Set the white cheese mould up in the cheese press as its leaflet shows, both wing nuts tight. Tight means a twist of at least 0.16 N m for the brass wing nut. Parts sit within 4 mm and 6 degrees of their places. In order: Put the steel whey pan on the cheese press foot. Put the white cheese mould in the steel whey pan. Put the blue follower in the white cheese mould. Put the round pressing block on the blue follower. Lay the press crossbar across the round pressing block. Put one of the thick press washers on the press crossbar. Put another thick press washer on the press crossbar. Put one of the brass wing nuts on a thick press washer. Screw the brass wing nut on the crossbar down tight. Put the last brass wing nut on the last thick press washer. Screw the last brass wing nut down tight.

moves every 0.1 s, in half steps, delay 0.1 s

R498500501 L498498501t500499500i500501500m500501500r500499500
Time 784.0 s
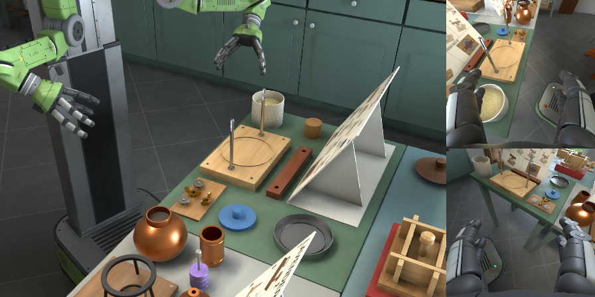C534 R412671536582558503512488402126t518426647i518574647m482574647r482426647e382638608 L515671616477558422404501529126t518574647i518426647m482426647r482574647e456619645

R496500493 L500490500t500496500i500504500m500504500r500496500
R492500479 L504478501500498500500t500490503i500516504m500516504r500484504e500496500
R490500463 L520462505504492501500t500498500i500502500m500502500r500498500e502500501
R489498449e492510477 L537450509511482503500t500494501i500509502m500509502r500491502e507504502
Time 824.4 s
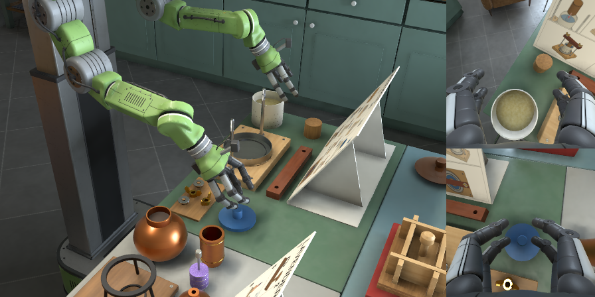C534 R512699488563577485476500403038t518473646i518527646m482527647r482473647e413642546 L548684608558582501501500400122t518569647i518431647m482431647r482569647e443628646

R498500501500500500500 L442506515499498502500
L464504512
L485502506501500502500e489504507
L497502503e498506501
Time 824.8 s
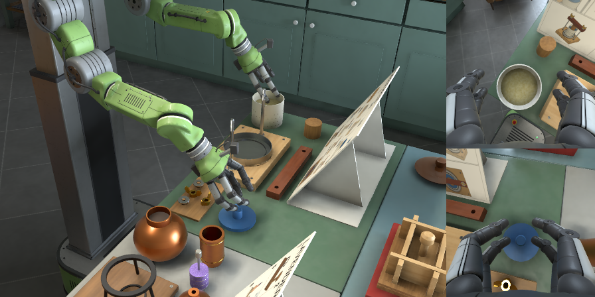C534 R512699488563576485476500403038t518473646i518527646m482527647r482473647e413642546 L537685611556583501502500400122t518569647i518431647m482431647r482569647e436627650

Le500502500
hold
hold
L496498501
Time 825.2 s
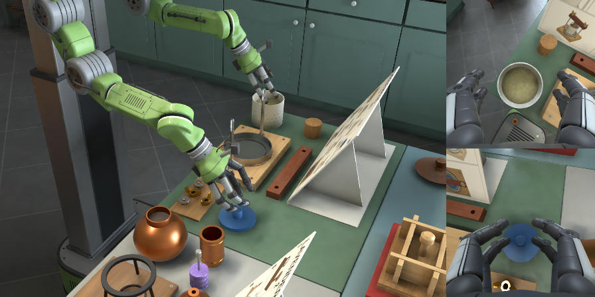C534 R512699488563577485476500403038t518473646i518527646m482527647r482473647e413643546 L537686611556583501502500400122t518569647i518431647m482431647r482569647e436627650

R497498503
hold
R499498502
hold
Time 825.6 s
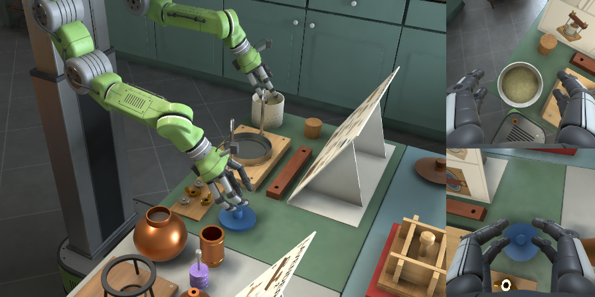C534 R512699488563577485476500403038t518473646i518527646m482527647r482473647e413643546 L537686611556583501502500400122t518569647i518431647m482431647r482569647e436627650

hold
L499512502
L501526502
L501538502
L502546499
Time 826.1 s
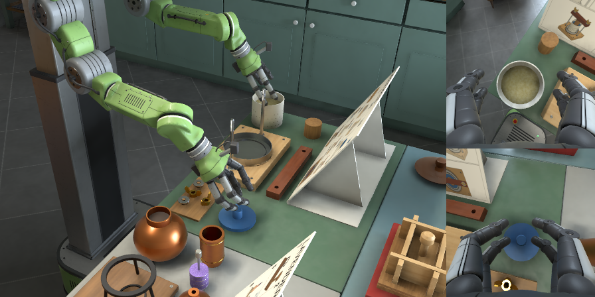C534 R512699488563577485476500403038t518473646i518527646m482527647r482473647e413643546 L537690611556583501502500400122t518569647i518431647m482431647r482569647e437629649

L501550502
L501544502
L500534500
L498522501
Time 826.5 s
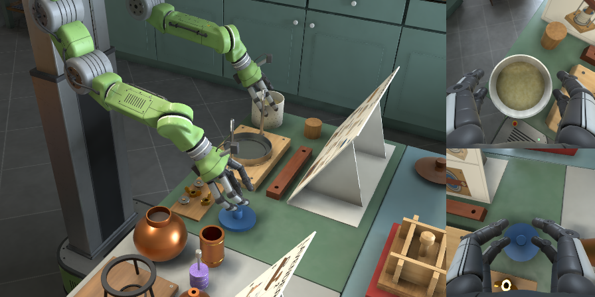C534 R512699488563577485476500403038t518473646i518527646m482527647r482473647e413643546 L538700611556583502502500400122t518569647i518431647m482431647r482569647e438631649

L498510501
hold
hold
Lt500497500i500503500m500503500r500497500
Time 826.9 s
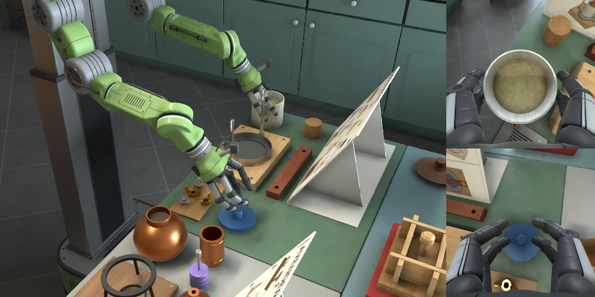C534 R512699488563577485476500403038t518473646i518527646m482527647r482473647e413643546 L538702611556583501502500400120t518568647i518432647m482432647r482568647e438632648

Lt500491500i500508500m500508500r500492500
Lt500488500i500512500m500512500r500488500
Lt500491500i500511500m500511500r500489500
Lt500494500i500511500m500511500r500489500
Lt500496500i500505500m500499500r500495500
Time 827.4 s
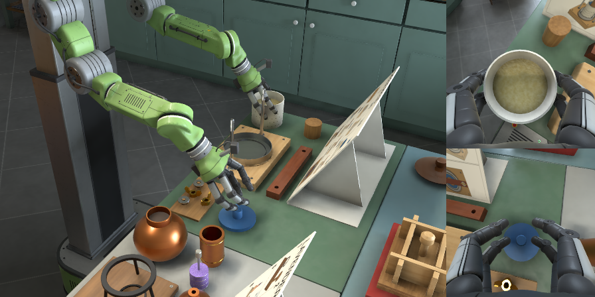C534 R512699488563577485476500403038t518473646i518527646m482527647r482473647e413643546 L538702611556583501502500400096t518556647i518444647m482443647r482556647e438632648

Lt500502500i500502500m500502500r500498500
Lt500492502i500522501m500523501r500478501
Lt500477501i500543496m500544496r500458496
Lt500465497i500556488m500556488r500444488
Lt500466497
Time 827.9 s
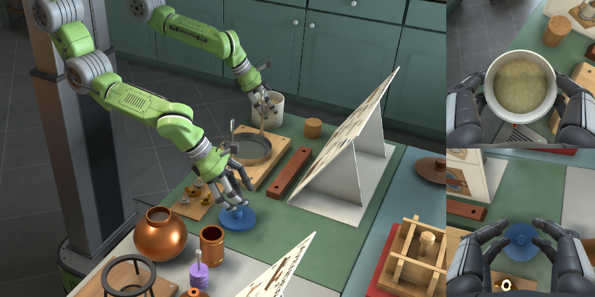C534 R512699488563577485476500403038t518473646i518527646m482527647r482473647e413643546 L538702611556583502502500400093t519555647i518446647m482445647r482555647e438632648

hold
Lm500555488
hold
hold
L499486502
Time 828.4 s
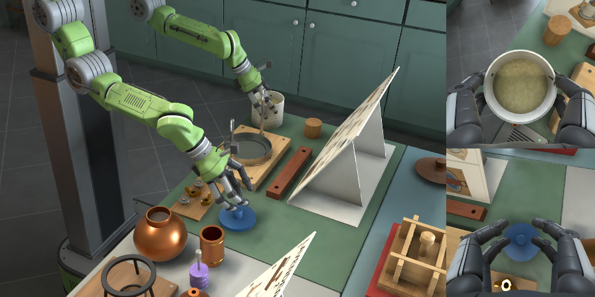C534 R512699488563577485476500403038t518473646i518527646m482527647r482473647e413643546 L538702611555583502502501400092t519554647i518446647m482445647r482554647e439632648

L496472501
L491458496498502499500
L480448493499504498500
L464448489500510500500
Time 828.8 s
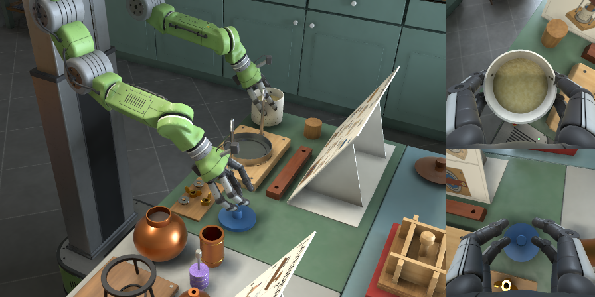C534 R512699488562577485476500403038t518473646i518527646m482527647r482473647e413643546 L537696610555583501501500400092t519554647i518446647m482445647r482554647e436629650

Re502498499 L453454479501514502500e476498525
Re502496499 L445462471501518502500e479508530
L438466460501522502500
L435472451501526504500
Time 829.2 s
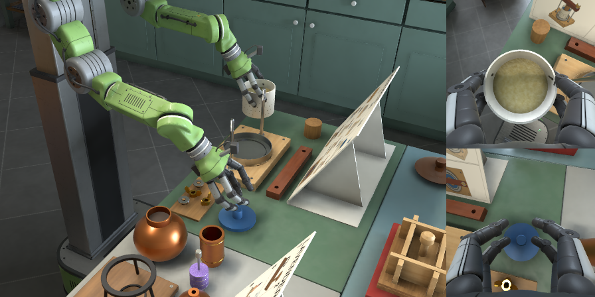C534 R512699488563577485476500403038t518473646i518527646m482527647r482473647e413642546 L526688605555584495490501401092t519554647i518446647m482445647r482554647e431629657

L440476443501526504500
L447480439501524502500
L455486437501524502500
L464490433499524502500
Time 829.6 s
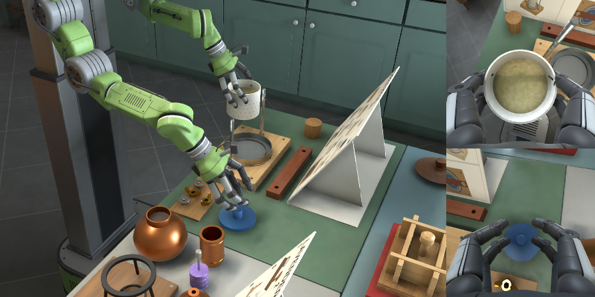C534 R512699488563577485476500403038t518473646i518527646m482527647r482473647e413642546 L514684593551585486472501404092t519554647i518446647m482445647r482554647e434627661

L472492427499524502500
L484494424498524501500
L493496425498522501500
L504498427498522501500
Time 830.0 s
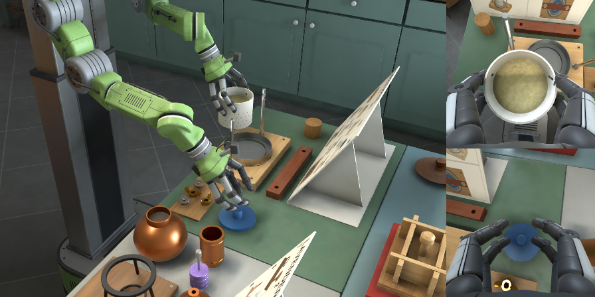C534 R512699488562577485476500403038t518473646i518527646m482527647r482473647e413642546 L510683577548585478456501410092t519554647i518446647m482445647r482554647e441629656

L514498426498524499500
L525500431499520498500
L530502440499514498500
L530502457498508499500
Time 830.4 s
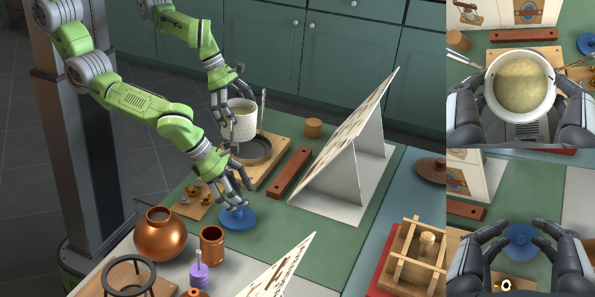C534 R512699488562577485476500403038t518473646i518527646m482527647r482473647e413642546 L514684561544585471443501418092t519554647i518446647m482445647r482554647e448632644

L523500475498504501500
L512498491
hold
hold
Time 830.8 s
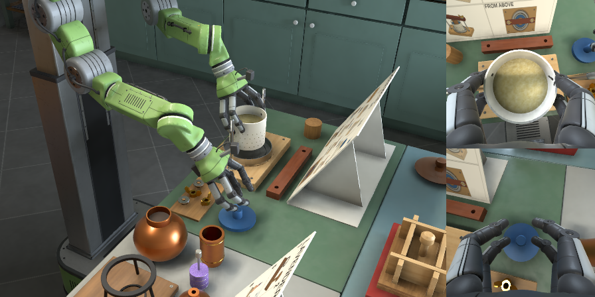C534 R512699488563577485476500403038t518473646i518527646m482527647r482473647e413642546 L519685556543585469441501419092t519554647i518446647m482445647r482554647e450632640

hold
hold
hold
L498506501499502498500
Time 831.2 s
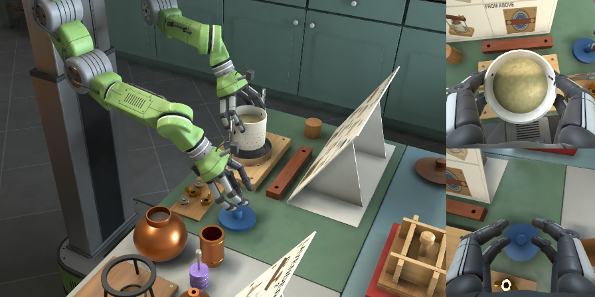C534 R512699488563577485476500403038t518473646i518527646m482527647r482473647e413642546 L519685556543585469441501419092t519554647i518446647m482445647r482554647e450632641

L498518499
L496526501
L496526501
L497524503
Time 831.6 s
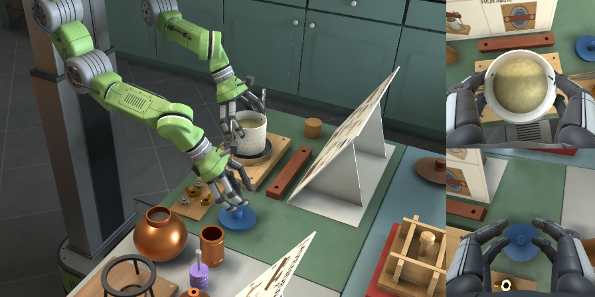C534 R512699488563577485476500403038t518473646i518527646m482527647r482473647e413642546 L518691555543584469440501420092t519554647i518446647m482445647r482554647e450634640

L499514502
hold
L498500501t500476500i500543494m500543494r500457494
Lt500492501i500515501m500515501r500485501
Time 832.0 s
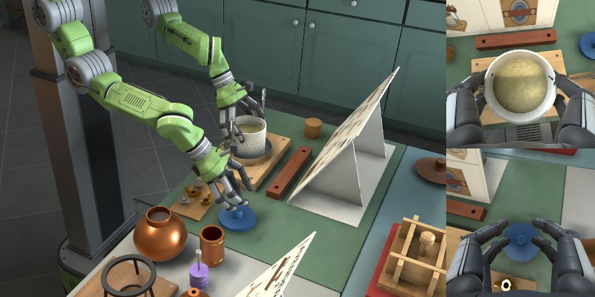C534 R512699488563577485476500403038t518473646i518527646m482527647r482473647e413642546 L519693555544584468440501420092t519554647i518446647m482445647r482554647e450634640

Lt500501500i500499500m500499500r500501500
Lt500501500i500499500m500499500r500501500
L499500502t500501500i500499500m500499500r500502500
Lt500502500i500499500m500499500r500502500
Lt500505500i500496500m500496500r500506500
Lt500510500i500490500m500490500r500509500
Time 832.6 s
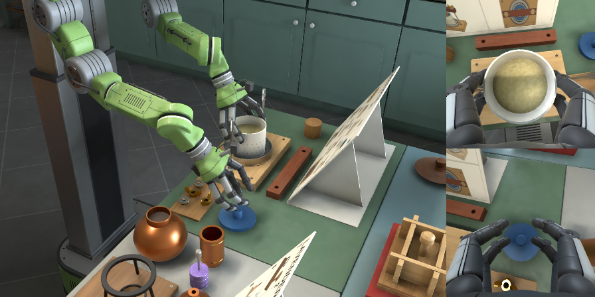C534 R512699488563577485476500403038t518473646i518527646m482527647r482473647e413642546 L518693555544584469440501420100t519558647i518442647m482442647r482557647e450634640

Li500492500m500493500
Lt500504500i500496500
hold
hold
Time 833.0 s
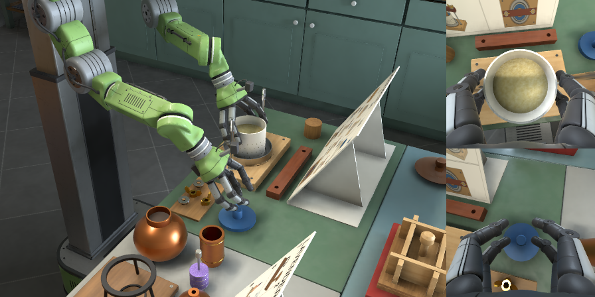C534 R512699488563577485476500403038t518473646i518527646m482527647r482473647e413642546 L518694555544584469440501420117t519566647i518434647m482434647r482566647e450634640

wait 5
L499498502
hold
hold
hold
L501484502
L499468502
L499448502
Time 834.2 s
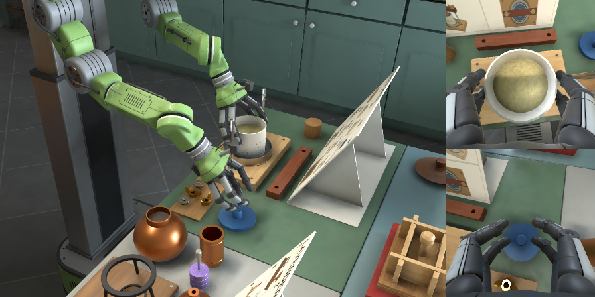C534 R512699488563577485476500403038t518473646i518527646m482527647r482473647e413642546 L519691556544584468440501420117t519566647i518434647m482434647r482566647e450634641

L499438502
L502428499500498500500
L504430501t500497500i500502500m500502500r500498500
L512436499499496498500t500492500i500508500m500508500r500492500
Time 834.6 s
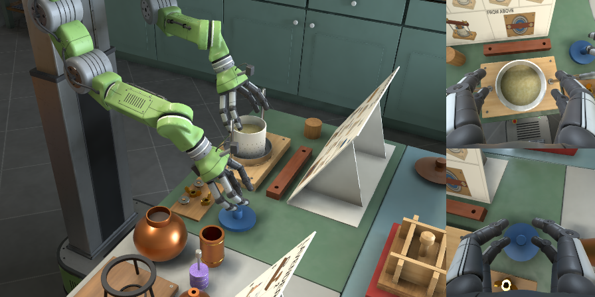C534 R512699488563577485476500403038t518473646i518527646m482527647r482473647e413642546 L519678556544584468441501420116t519566647i518434647m482434647r482566647e450630640

L520446499499494498500t500489500i500511500m500511500r500488500
L531454498499494498500t500491500i500511500m500511500r500489500
L541464500499492498500t500494500i500511500m500511500r500489500
L550476503499490498500t500496500i500511500m500511500r500488500
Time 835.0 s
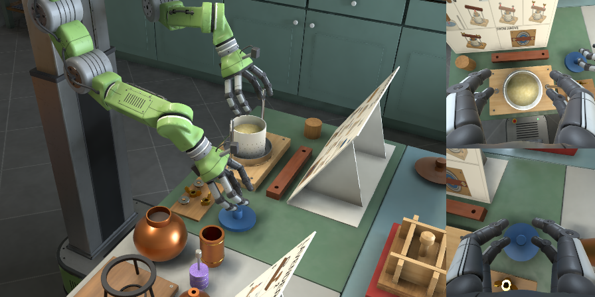C534 R512699488563577485476500403038t518473646i518527646m482527647r482473647e413642546 L524667555546583470444501417093t519554647i518446647m482446647r482553647e453628636

L555488504499490498500t500495500i500511500m500511500r500488500
L563500510499490496500t500493500i500510500m500510500r500495500
L567510518497488497500t500492500i500504500m500505500r500495500
L568520523497488497500t500492500i500504500m500503500
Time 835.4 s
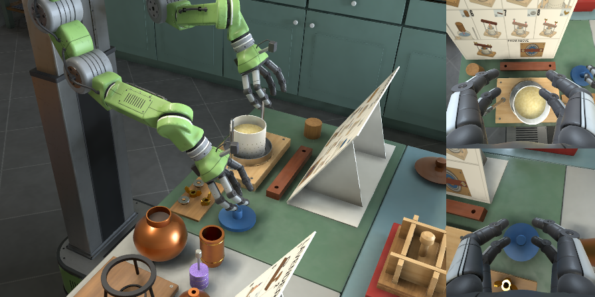C534 R512699488563577485476500403038t518473646i518527646m482527647r482473647e413642546 L537666557549583473450501413073t519547647i518458647m482459647r482542647e458628632

L568530530498488494500t500500499i500506499m500505499r500494499
L565538537498486494500t500488498i500523496m500523496r500477496
L565544543497486495500t500496500i500499500m500501500r500500501
L563552552497484495500i500494501m500494501r500506501
